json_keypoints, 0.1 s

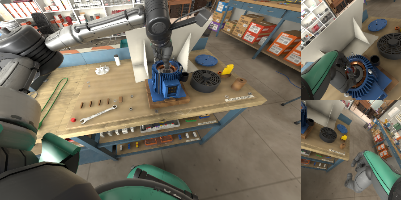R 379 -333 276, 1 1 -100, 99 17 1, 11, tips 18 29 106, 17 66 108, 7 43 74, -10 40 66, -22 39 60. L 514 111 175, 4 -10 -99, -97 -26 -1, 4, tips 17 -33 104, 18 -60 105, 6 -44 74, -10 -40 66, -22 -39 60. Base. Head 21 43. Camera 135 29 413, 58 26 -77, 36 -93 -5
{"right": {"points": [377.8, -333.3, 396.1, 363.5, -335.2, 276.0, 394.0, -330.0, 276.3], "thumb": [17.6, 28.7, 106.1], "index": [17.3, 66.1, 108.0], "middle": [6.6, 43.1, 73.9], "ring": [-10.1, 40.4, 65.9], "little": [-21.6, 39.1, 59.6]}, "left": {"points": [509.2, 123.9, 294.5, 502.1, 108.3, 175.1, 525.1, 114.4, 175.3], "thumb": [17.4, -33.3, 103.9], "index": [18.4, -60.4, 105.3], "middle": [6.2, -43.6, 74.2], "ring": [-10.1, -40.4, 65.8], "little": [-21.6, -39.0, 59.6]}, "base": [0.0, 0.0, 0.000], "head": [0.369, 0.749]}

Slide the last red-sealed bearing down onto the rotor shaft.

{"right": {"points": [380.8, -332.7, 395.3, 366.1, -334.7, 275.2, 396.7, -329.4, 275.4], "thumb": [17.6, 27.9, 106.3], "index": [17.2, 65.6, 107.4], "middle": [6.6, 43.6, 73.7], "little": [-21.1, 39.1, 59.1]}, "left": {"points": [511.3, 123.5, 271.8, 499.6, 107.7, 152.6, 527.8, 115.2, 152.4], "thumb": [17.4, -29.8, 107.5], "index": [17.4, -64.9, 108.8], "middle": [6.2, -43.7, 74.6], "ring": [-9.5, -40.1, 65.6], "little": [-21.3, -38.6, 59.4]}, "base": [-0.1, 0.1, 0.000]}
